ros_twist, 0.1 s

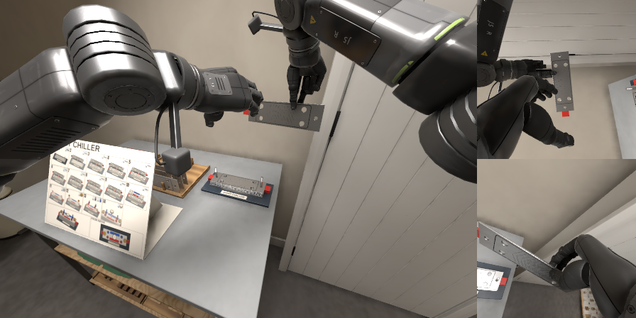R 665 -150 374, 0 0 -100, 81 -58 0, 0, tips 14 42 123, 23 55 125, 5 54 124, -10 43 56, -22 42 51. L 558 19 372, 82 3 -57, -19 95 -23, 84, tips 15 3 125, 21 -96 126, 4 -97 126, -12 -97 122, -27 -97 106. Base. Head 1 18. Camera 208 1 477, 85 1 -52, 1 -100 0

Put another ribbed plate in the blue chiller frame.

right_twist: {linear: {x: -0.008, y: 0.048, z: -0.062}, angular: {x: 0.51, y: 0.02, z: 0.08}}
right_gripper: {position: 0.000}
right_thumb: {thumb_x: 0.000, thumb_y: 0.000, thumb_z: 0.000}
right_index: {index_x: 0.000, index_y: 0.000, index_z: 0.000}
right_middle: {middle_x: 0.000, middle_y: 0.000, middle_z: 0.000}
right_ring: {ring_x: 0.000, ring_y: 0.000, ring_z: 0.000}
right_little: {little_x: 0.000, little_y: 0.000, little_z: 0.000}
left_twist: {linear: {x: -0.061, y: -0.008, z: -0.029}, angular: {x: 0.00, y: 0.00, z: 0.09}}
left_gripper: {position: 0.084}
left_thumb: {thumb_x: 0.000, thumb_y: 0.000, thumb_z: 0.000}
left_index: {index_x: 0.000, index_y: 0.000, index_z: 0.000}
left_middle: {middle_x: 0.000, middle_y: 0.000, middle_z: 0.000}
left_ring: {ring_x: 0.000, ring_y: 0.000, ring_z: 0.000}
left_little: {little_x: 0.000, little_y: 0.000, little_z: 0.000}
cmd_vel: {linear: {x: 0.000, y: 0.000}, angular: {z: 0.00}}
head: {pan: 0.00, tilt: 0.00}
